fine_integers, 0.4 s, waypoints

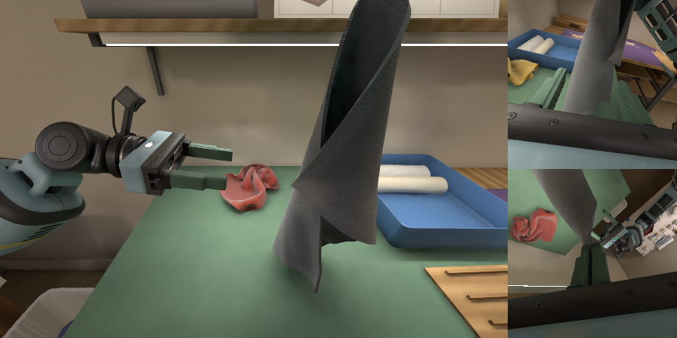R 472 -124 482, 0 53 -85, -85 45 28, 3. L 484 50 272, -1 -99 -14, -100 1 1, 70. Base. Head 0 33. Camera 233 0 431, 84 0 -54, 0 -100 0
47214,-12405,48245,-13489,24378,7026,252,48419,4964,27219,13087,-13079,11319,6984,0,0,0,1,5753

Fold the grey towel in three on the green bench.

47178,-12410,48266,-13519,24353,7022,0,48439,4954,27204,13087,-13079,11319,6984,5,-17,0,1,5779
